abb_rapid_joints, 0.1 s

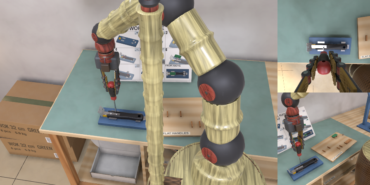R joints -51 10 28 91 0 50 -131, 387 434 214, 0 0 -100, 2 -100 0, 31. Torso joints 145. Camera -504 127 1080, 70 15 -70, 15 -99 -6
MoveAbsJ [-50.6,10.3,27.9,91.4,0.0,49.9,-130.5], vmax, fine, tool0;
g_MoveTo 30.8;
Set_torso [145.5];

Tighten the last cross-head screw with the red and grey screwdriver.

MoveAbsJ [-50.5,10.8,28.2,91.3,0.1,49.4,-140.4], vmax, fine, tool0;
g_MoveTo 0.0;
